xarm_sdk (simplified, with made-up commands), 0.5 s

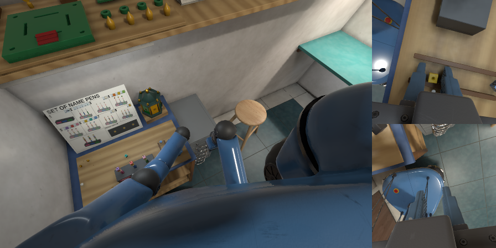R 312 -250 198, 10 0 -100, 0 -100 0, 28. L 407 -32 28, -7 44 -90, 99 15 0, 28. Base. Camera 93 -24 927, 47 -18 -87, -35 -94 0
right.set_servo_cartesian([311.9, -249.9, 198.4, -180.0, -5.6, -0.1])
right.set_gripper_position(250)
left.set_servo_cartesian([407.3, -32.2, 28.1, 179.9, -26.4, 98.8])
left.set_gripper_position(250)
base.move(0.0, 0.0, 0.0)

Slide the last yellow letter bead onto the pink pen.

right.set_servo_cartesian([311.7, -249.7, 198.5, -180.0, -5.6, -0.1])
left.set_servo_cartesian([407.9, -32.7, 27.1, 179.7, -26.2, 98.8])
left.set_gripper_position(87)
base.move(-0.1, 0.1, 0.0)
